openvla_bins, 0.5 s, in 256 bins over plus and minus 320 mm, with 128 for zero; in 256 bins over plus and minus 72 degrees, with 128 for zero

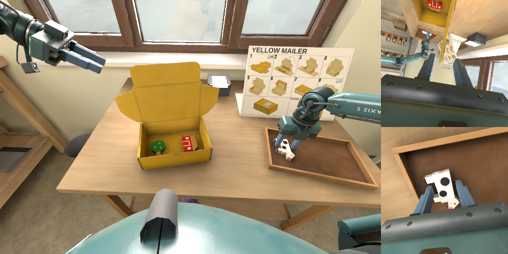R 363 67 592, 0 70 72, 98 13 -12, 47. L -251 -172 423, 81 31 49, -15 -71 69, 39. Base. Head -8 46. Camera 1257, 0 -69 -72

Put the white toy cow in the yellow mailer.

128 127 127 128 128 128 48 128 128 128 128 128 128 91 128 128 128 128 128
